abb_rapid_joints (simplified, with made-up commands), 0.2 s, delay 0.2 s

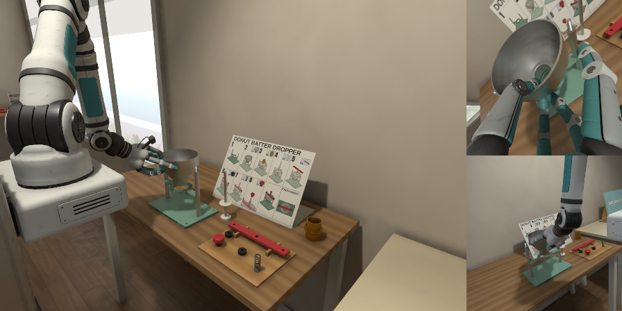R joints -53 32 137 -110 48 -13, 459 246 208, 78 -11 -61, -60 9 -79, 15, tips 0 -24 152, 85 -28 147, 6 9 147, -7 8 147, -86 -28 147. Torso joints 786. Base. Camera -89 -682 609, 68 66 -32, 70 -72 -1
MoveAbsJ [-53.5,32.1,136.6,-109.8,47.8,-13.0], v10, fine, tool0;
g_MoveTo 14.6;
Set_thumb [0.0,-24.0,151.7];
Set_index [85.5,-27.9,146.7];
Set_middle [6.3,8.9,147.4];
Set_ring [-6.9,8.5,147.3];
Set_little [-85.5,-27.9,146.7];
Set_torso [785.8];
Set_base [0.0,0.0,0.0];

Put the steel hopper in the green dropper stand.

MoveAbsJ [-53.8,34.1,136.0,-110.8,48.9,-11.1], v50, fine, tool0;
g_MoveTo 0.0;
Set_thumb [0.0,-19.4,150.2];
Set_middle [4.5,3.9,145.0];
Set_ring [-4.2,3.3,144.2];
Set_base [-0.1,0.0,0.0];
